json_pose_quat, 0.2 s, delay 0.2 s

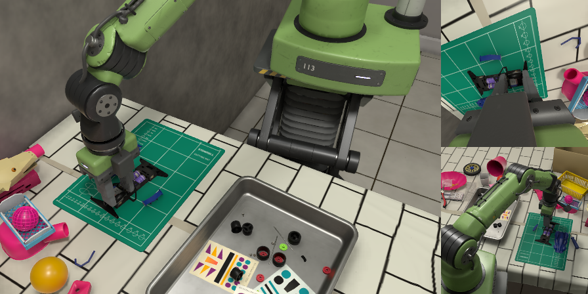R 441 -305 36, -1 0 -100, 94 -33 -1, 34. Camera 863 32 630, -69 -22 -69, -32 95 1
{"arm": {"position": [0.441, -0.305, 0.036], "rotation": [0.001, -0.815, -0.579, 0.002], "gripper": 0.034}}

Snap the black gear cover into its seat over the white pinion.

{"arm": {"position": [0.428, -0.296, 0.097], "gripper": 0.060}}
